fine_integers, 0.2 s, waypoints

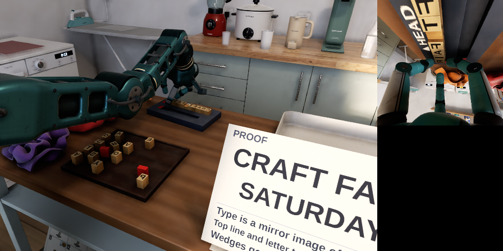R 764 97 51, 20 51 -84, -77 61 18, 31, tips 0 -24 152, 21 12 152, -21 12 152. Base. Camera 1 -355 406, 79 39 -47, 45 -89 2
76351,9744,5145,-11005,24331,5480,3129,0,-2415,15209,2070,1195,15225,-2060,1189,15210,0,0,0

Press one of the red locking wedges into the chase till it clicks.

76352,9762,6845,-11004,24292,5414,3152,0,-2425,15209,2169,1194,15225,-2068,1242,15200,19,1,1
